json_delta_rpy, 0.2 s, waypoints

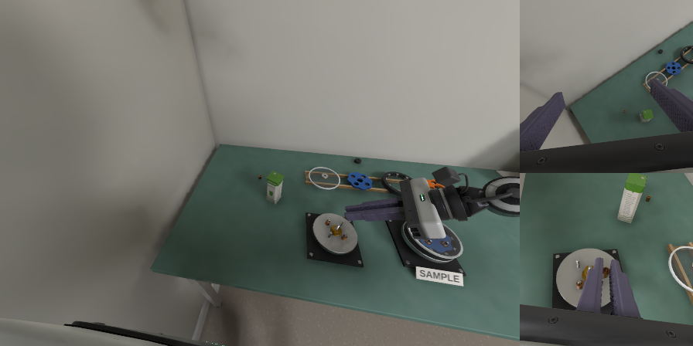R 446 -189 112, 19 72 -66, 97 -25 0, 11. L 586 183 602, 57 -31 -76, -48 -88 0, 128. Base. Camera 151 13 517, 71 11 -70, 16 -99 0

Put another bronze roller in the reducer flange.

{"right": {"position": {"x": -0.1, "y": 0.8, "z": -10.9}, "rotation": {"roll": -0.5, "pitch": -0.1, "yaw": 0.1}, "grip": 0.06}, "left": {"position": {"x": -0.2, "y": 0.1, "z": 0.1}}}
